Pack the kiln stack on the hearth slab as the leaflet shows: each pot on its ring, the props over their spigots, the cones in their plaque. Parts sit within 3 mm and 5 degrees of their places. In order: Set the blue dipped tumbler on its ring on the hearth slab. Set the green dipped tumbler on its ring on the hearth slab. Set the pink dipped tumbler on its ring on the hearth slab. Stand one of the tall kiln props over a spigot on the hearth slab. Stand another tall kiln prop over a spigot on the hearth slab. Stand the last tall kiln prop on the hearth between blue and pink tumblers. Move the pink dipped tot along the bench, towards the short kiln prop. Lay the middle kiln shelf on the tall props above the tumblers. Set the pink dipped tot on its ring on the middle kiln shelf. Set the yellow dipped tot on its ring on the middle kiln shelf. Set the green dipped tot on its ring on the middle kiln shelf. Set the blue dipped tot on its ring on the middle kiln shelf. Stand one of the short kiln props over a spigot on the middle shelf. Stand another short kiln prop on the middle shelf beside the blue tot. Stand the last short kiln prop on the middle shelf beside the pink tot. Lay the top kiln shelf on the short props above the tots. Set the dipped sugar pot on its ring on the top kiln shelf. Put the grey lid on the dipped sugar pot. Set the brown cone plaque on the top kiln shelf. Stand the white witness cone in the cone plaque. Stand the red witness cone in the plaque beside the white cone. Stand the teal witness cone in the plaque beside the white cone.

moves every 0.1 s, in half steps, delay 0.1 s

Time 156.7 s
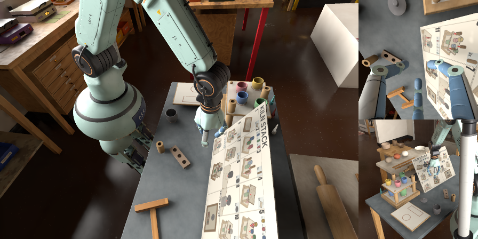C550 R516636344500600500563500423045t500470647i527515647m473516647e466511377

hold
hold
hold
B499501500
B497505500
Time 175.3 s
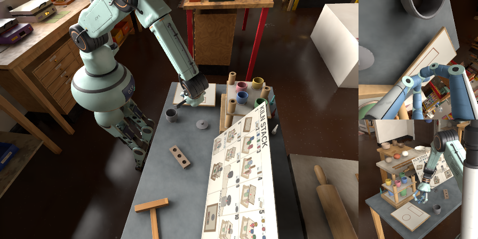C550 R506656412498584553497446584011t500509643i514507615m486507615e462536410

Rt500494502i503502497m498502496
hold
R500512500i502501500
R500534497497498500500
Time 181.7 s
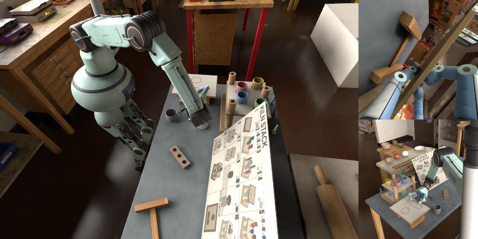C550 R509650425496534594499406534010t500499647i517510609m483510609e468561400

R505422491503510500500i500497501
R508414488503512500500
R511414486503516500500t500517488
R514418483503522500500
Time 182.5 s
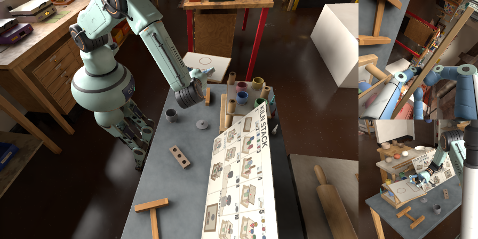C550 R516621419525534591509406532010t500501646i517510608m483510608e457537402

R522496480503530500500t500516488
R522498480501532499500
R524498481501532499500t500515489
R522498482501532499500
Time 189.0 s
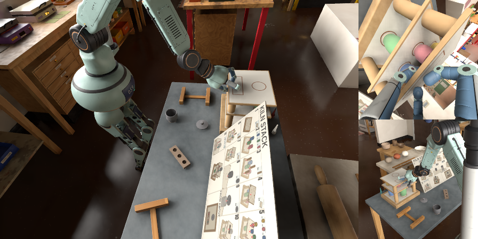C550 R552630401579562502562421502009t500500646i516510608m483509609e457521424

R470500505499500507500
R468498505499500513500
R466496507500500517500
R465496508500500517500
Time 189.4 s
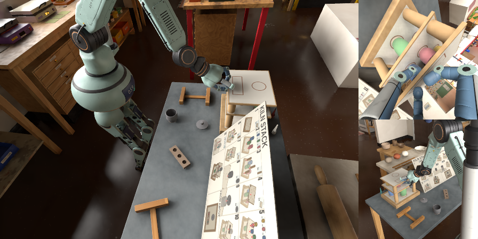C550 R544630402573568502568427502009t500500646i516510608m483509609e453517425

R462490508500500517500
R458480507500500514500
R461470507500500511500
R472464506500500508500
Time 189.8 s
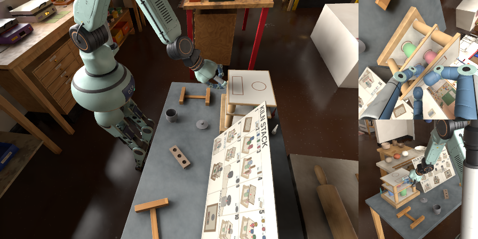C550 R535625404566575502575434502009t500500646i516510608m483509609e446511429

R483468503500500506500
R492478500
R497490500
hold
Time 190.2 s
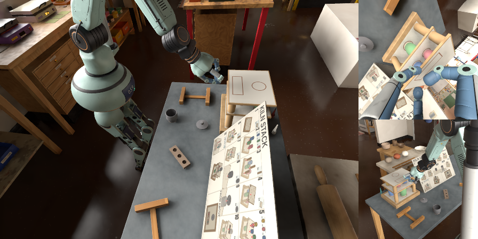C550 R533621404564577502577436502009t500500646i516510608m483509609e442507430

hold
hold
Rt500490504i502501509m498502509
Rt500465509i515508529m485509529
Rt500438505i538522537m462522537
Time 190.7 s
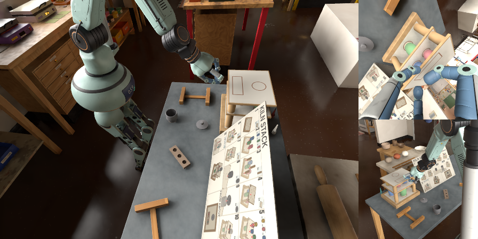C550 R533621404564577502577436502023t500487651i520512621m480512621e442507430

Rt500433496i546526527m454526527
Ri539522509m461522509
Rt500477493m479512499
Ri509505498
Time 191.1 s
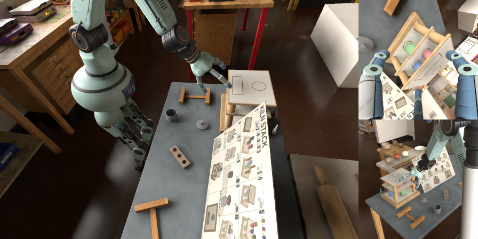C550 R533621404564577502577436502141t500421648i568539647m432539647e442507430

hold
Rt500502500i499500500m501500500
R497492500t500502500
R496486499499500501500t500506500i496498500m505497500
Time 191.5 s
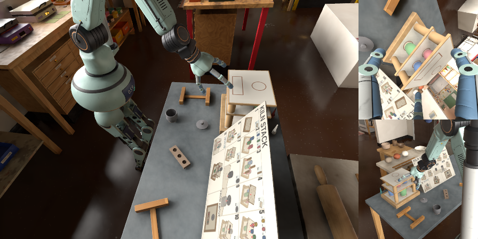C550 R533620404564577502577436502142t500420647i569540647m431540647e442507431

R486492500500502506500t500512500i490494500m510494500
R473502499499502510500i490494500m510494500
R462512497500504514500t500508500i490494500m510494500
R453522497500504517500t500505500i490494500m510494500
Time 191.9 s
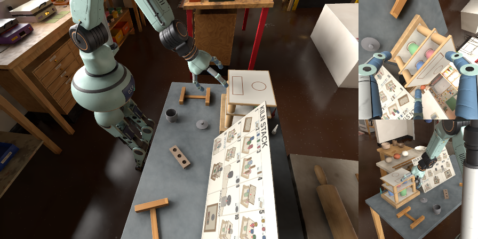C550 R527620404558581500581442500118t500432647i558534647m442533647e439505432

R453526497499504518500t500505500i490494500m510494500
R453528497499504518500t500506500i490494500m510494500
R453528497502504518500t500507500i490494500m510494500
R453530497502506518500t500508500i490494500m510495500
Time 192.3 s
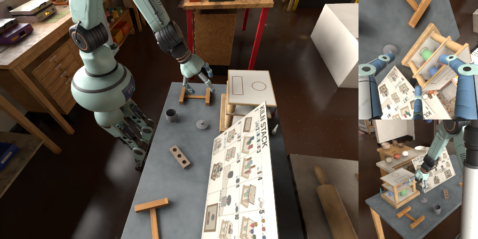C550 R516626403547588499588453498094t500440647i546526647m454526647e438505432

R452530499501506520500t500508500i496498500m504498500
R452530499501504520500t500509500i496498500m504498500
R449530496501504520500t500509500m502499500
R448532497501506520500t500499499i496498499m504498499
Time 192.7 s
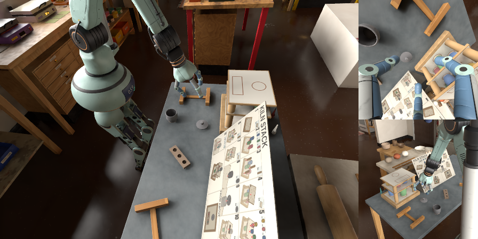C550 R505633402534594498594466494078t500451647i540523647m460523647e439505431

R445534497502506521500t500510498i483490496m517490496
R446532496502504521500t500504499i496498499m504498499
R445534494502504521500t500503500i504502501m496502501
R445534497502506521500
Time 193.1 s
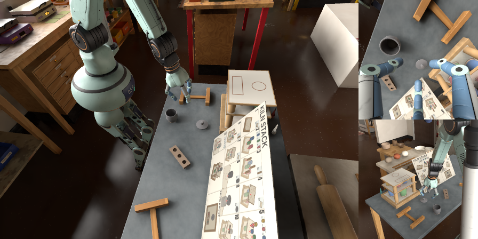C550 R493640401519598498598481490065t500456646i533519646m467519646e440507428

R448534497502506521500m494503501
R448534497502506521500
R453532497502504518500
R462530497502504516500
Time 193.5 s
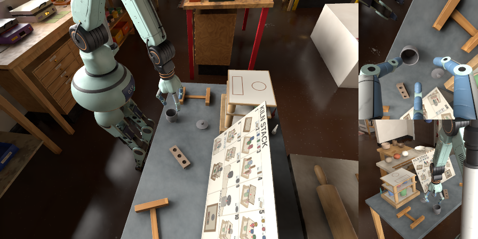C550 R481648401505600499599495486073t500455646i539522647m461522647e443510425

R474526498502502510500
R490520499
R497514500
R500508500
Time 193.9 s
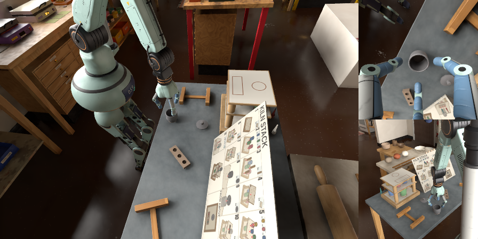C550 R478652400500600500599500485073t500455646i539522647m461522647e446512423

R500504500
hold
hold
R501516501
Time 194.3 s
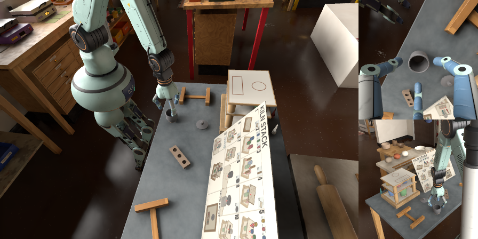C550 R478653400500600500599500485073t500455646i539522647m461522647e446513423

R503534500500500503500
R504540498
R503538497t500505500i496498500m504498500
R500530500
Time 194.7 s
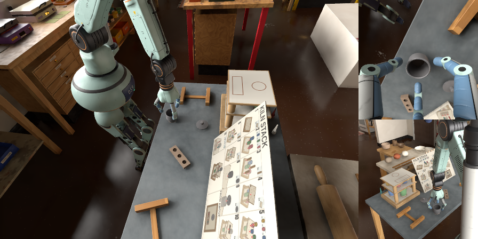C550 R478661400499600500599501485072t500456646i538522647m462522647e452518420

R500518500t500505500i496497500m504498500
R500508500t500505500i495497500m504497500
Rt500505500m504497500
Rt500505500i495498500m504497500
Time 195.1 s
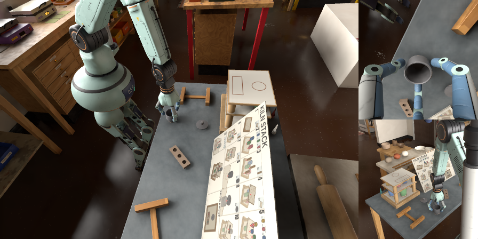C550 R478663400499600500599501485059t500463646i533519647m467519647e453520419

Rt500505500i495497500m505498500
Rt500505500i495497500m505498500
R500502500t500501500i499499500m501500500
Rt500504499i494496498m506497498
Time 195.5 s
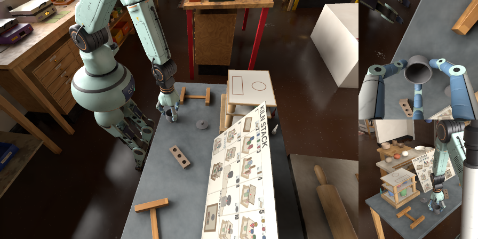C550 R478664400499600500599501485054t500466647i530518647m469518647e453520419

Rt500508497i489494496m510494496
R500498500t500510497i486492495m513492496
R503482503
R507464507
R522452518
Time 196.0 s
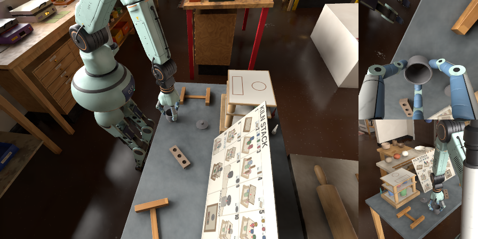C550 R479661401499600500599501485051t500466646i529517647m470517646e451517421

R539446529500498500500
R555442541500496500500
R564442549500494500500
R568444553
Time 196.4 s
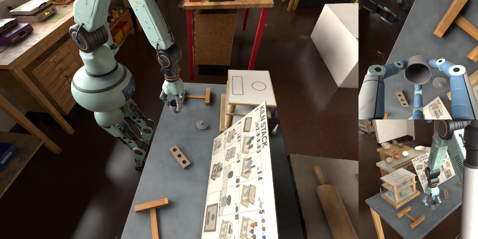C550 R488649408499600499599501487051t500466646i529517647m470517646e448512430

R568444553501496499500
R567446552501494499500
R568446550500494500500
R568446550501496501500
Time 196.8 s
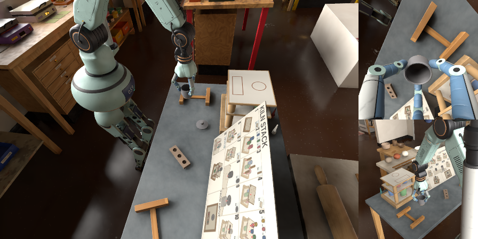C550 R503637420499600499600500491051t500466646i529517647m470517646e448509438

R568444553503496500500
R565446551501496499500
R567446552500494500500
R567446552500494500500
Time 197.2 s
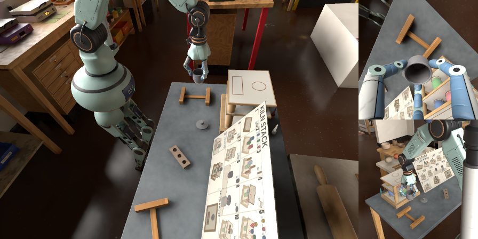C550 R517624431499600500600501494051t500466646i529517647m470517646e450510444

R568446550501496499500
R564450546501496499500
R555456544500496500500
R546462535500496500500
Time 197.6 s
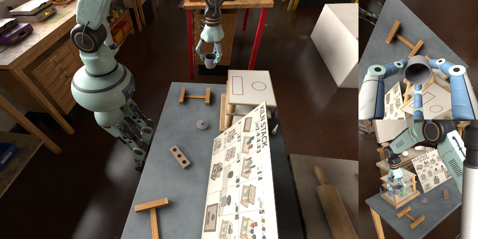C550 R532613442499600500600501498051t500466646i529517647m470517646e455513448

R535472527
R523480519501498499500
R513488510
R507494504
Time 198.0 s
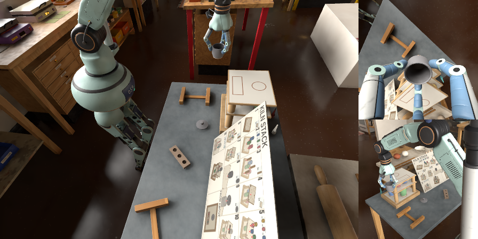C550 R538607448499600500600501500051t500466646i529517647m470517646e457515450

hold
hold
R500500500
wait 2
B501499500
B505495500
